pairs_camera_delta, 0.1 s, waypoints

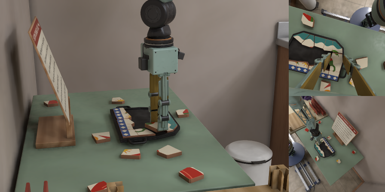R 47 75 1354, 1 95 30, 31 28 -91, 56. Base. Camera 539, -1 -95 -30

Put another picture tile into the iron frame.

position x=+0 y=+8 z=+2 rotation rx=+0.1 ry=+0.1 rz=+0.1 grip=-4 | base forward=+0 left=+0 turn_left=+0.0
